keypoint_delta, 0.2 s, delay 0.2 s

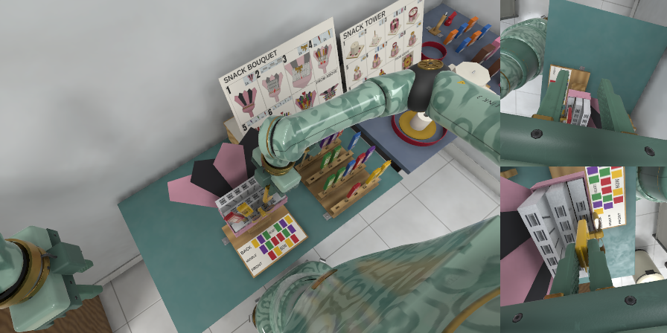R 16 614 234, -10 99 -7, 58 0 -81, 12. L -276 432 19, 0 100 0, -56 0 83, 34. Base. Camera 905, -5 90 43, 100 5 0

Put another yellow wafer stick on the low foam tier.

R500501500495499509507499492 L500500500 B500500500
